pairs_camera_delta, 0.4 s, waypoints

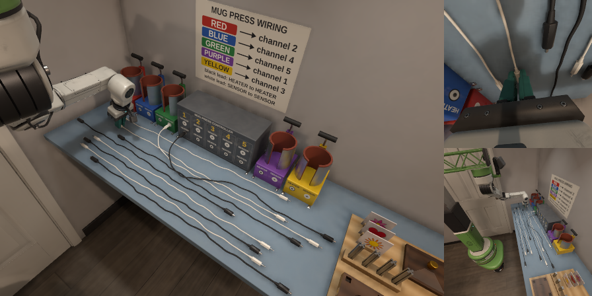R -454 -108 1109, -36 53 77, -55 55 -63, 11. Base. Camera 736, 8 -72 -69

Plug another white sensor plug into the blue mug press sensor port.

position x=+5 y=-16 z=-17 rotation rx=-0.3 ry=+3.1 rz=+2.9 grip=-11
